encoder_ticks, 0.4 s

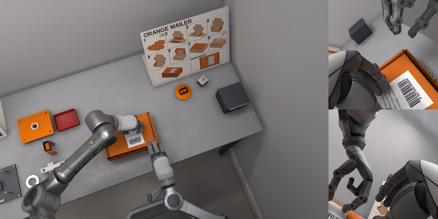R joints -12 25 -45 119 -82 -49 89, 466 -136 922, 82 -3 -57, 57 -3 82, 24, tips 15 31 134, 25 70 136, 6 71 136, -11 43 71. L joints 49 21 -52 96 68 -70 -26, 573 -73 876, 1 0 -100, 5 100 0, 31, tips 15 -27 134, 26 -74 135, 7 -74 135, -11 -44 71. Torso joints 769. Base. Camera 237 -107 2099, 30 -10 -95, -33 -94 0
1908,2330,1534,3397,1112,1494,3064,24,15,31,134,25,70,136,6,71,136,-11,43,71,2602,2285,1458,3142,2819,1249,1757,31,15,-27,134,26,-74,135,7,-74,135,-11,-44,71,769,0,0,2048

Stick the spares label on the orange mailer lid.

1890,2433,1617,3471,1206,1524,3065,33,14,25,134,25,77,135,6,77,135,-11,43,72,2595,2284,1454,3144,2816,1252,1758,32,15,-26,134,26,-75,136,7,-75,136,-11,-44,71,769,0,0,2048
